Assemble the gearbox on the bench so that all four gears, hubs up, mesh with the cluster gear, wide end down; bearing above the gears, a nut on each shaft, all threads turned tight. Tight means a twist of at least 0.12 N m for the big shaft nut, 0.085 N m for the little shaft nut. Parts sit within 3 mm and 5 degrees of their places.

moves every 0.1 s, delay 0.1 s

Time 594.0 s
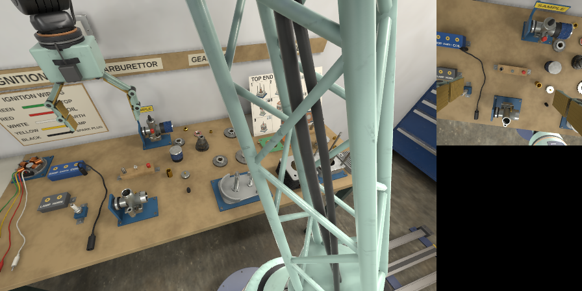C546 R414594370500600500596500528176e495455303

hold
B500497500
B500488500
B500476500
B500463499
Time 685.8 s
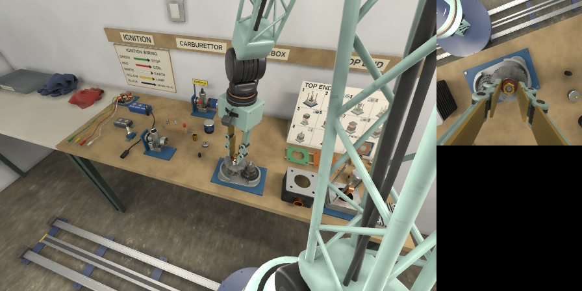C546 R521633371500600500425500566035e537448310

R500500500500490500500
hold
R500500500500501500465
hold
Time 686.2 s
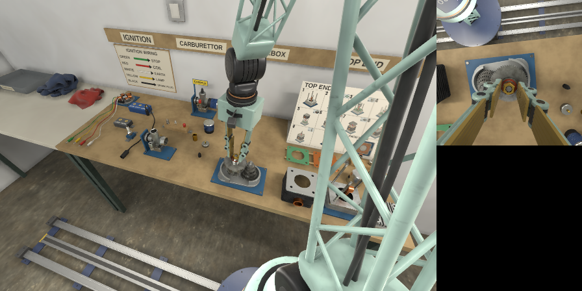C546 R521633371500600500416500554035e537448310

hold
hold
hold
hold
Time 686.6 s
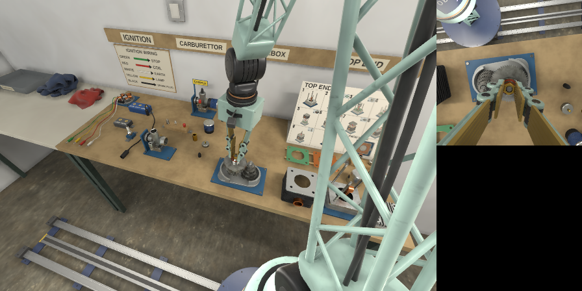C546 R521633371500600500416500554023e537448310

R500500500500502500500
R500500500500517500500
R500500500500533500500
R500500500500541500500
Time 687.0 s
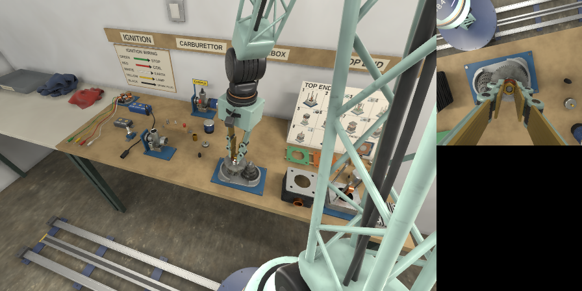C546 R521633371500600500426500567023e537448310

R500500500500543500500
R500500500500543500500
R500500500500543500500
R500500500500543500500
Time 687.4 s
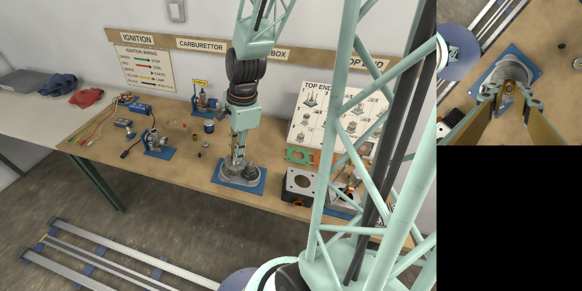C546 R521633371500600500478500598023e537448310

R500500500500543500500
R500500500500543500500
R500500500500542500500
R500500500500542500500
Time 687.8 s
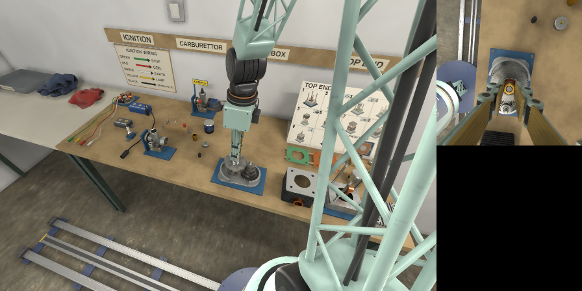C546 R521633371500600500539500592023e537448311

R500500500500543500500
R500500500500543500500
R500500500500543500500
R500500500500542500500
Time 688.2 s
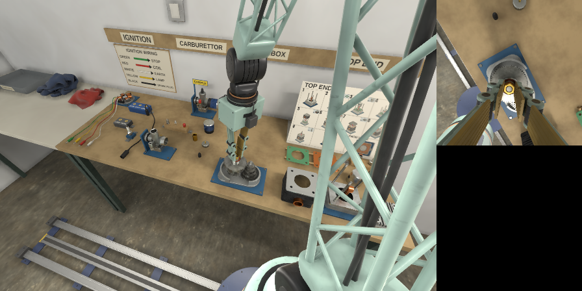C546 R521633371500600500585500552023e537448311

R500500500500543500500
R500500500500543500500
R499500500500543500500
R499500500500542500500
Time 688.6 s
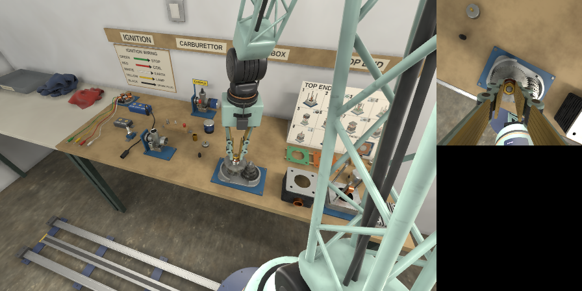C546 R522633371500600500600500493023e537448310

R499500500500542500500
R499500500500542500500
R499500500500543500500
R499500500500543500500
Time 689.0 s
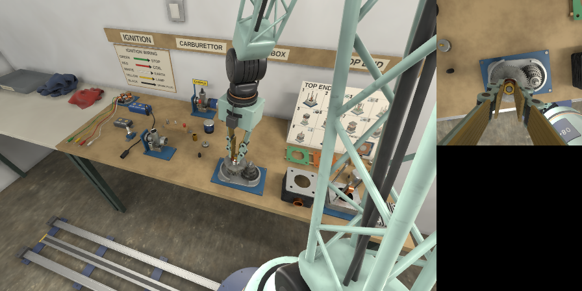C546 R522633371500600500577500437023e537448310

R499500500500543500500
R499500500500543500500
R499500500500543500500
R499500500500543500500
